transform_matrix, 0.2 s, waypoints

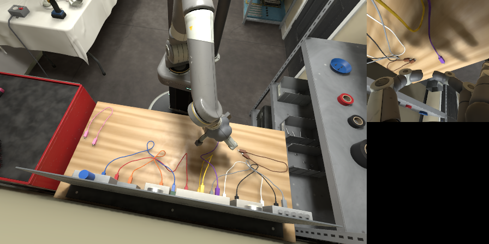R 413 317 949, -19 39 -90, -63 -75 -19, 20, tips 0 -23 157, 30 125 157, 0 20 160, -30 125 157. Base. Camera 760 216 1666, -45 -11 -89, -30 95 3
matrix: 0.751 -0.632 -0.191 0.413 -0.534 -0.751 0.388 0.317 -0.388 -0.189 -0.902 0.949; gripper: 0.020; thumb: 0.000 -0.023 0.157; index: 0.030 0.125 0.157; middle: 0.000 0.020 0.160; ring: -0.030 0.125 0.157
base: 0.000 0.000 0.000

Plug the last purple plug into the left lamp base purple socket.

matrix: 0.856 -0.427 -0.293 0.399 -0.361 -0.897 0.254 0.313 -0.371 -0.112 -0.922 0.933; thumb: 0.000 -0.024 0.157; index: 0.030 0.125 0.156; middle: 0.000 0.021 0.160
